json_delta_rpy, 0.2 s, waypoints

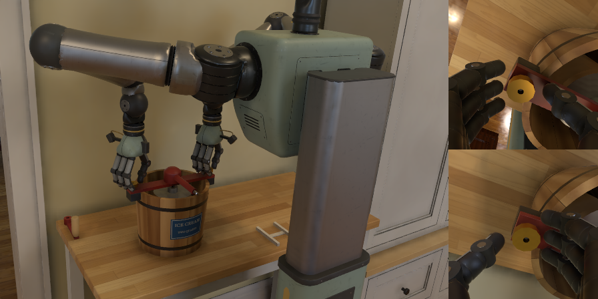R 387 37 231, 0 0 -100, -41 91 0, 41, tips 0 -29 145, 23 27 146, 0 30 147, -23 26 147. L 385 298 231, 0 1 -100, 40 -91 -1, 41, tips 0 30 145, 23 -27 146, 0 -29 147, -23 -27 146. Base. Camera -790 783 806, 78 -53 -35, -54 -84 6

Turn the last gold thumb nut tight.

{"right": {"position": {"x": 1.2, "y": 0.9, "z": 0.4}, "rotation": {"roll": -0.1, "pitch": -0.2, "yaw": 29.0}, "grip": 0.32, "thumb": {"thumb_x": 0.0, "thumb_y": -0.7, "thumb_z": -0.1}, "index": {"index_x": 0.0, "index_y": 0.6, "index_z": 0.0}, "middle": {"middle_x": 0.0, "middle_y": -1.2, "middle_z": 0.0}, "ring": {"ring_x": 0.0, "ring_y": 0.5, "ring_z": 0.0}}, "left": {"position": {"x": 1.1, "y": 1.2, "z": 0.1}, "rotation": {"roll": -0.1, "pitch": -0.4, "yaw": 30.0}, "thumb": {"thumb_x": 0.0, "thumb_y": 0.2, "thumb_z": -0.1}, "index": {"index_x": 0.0, "index_y": -0.2, "index_z": 0.1}, "middle": {"middle_x": 0.0, "middle_y": -0.1, "middle_z": -0.1}, "ring": {"ring_x": 0.0, "ring_y": -0.4, "ring_z": 0.0}}}
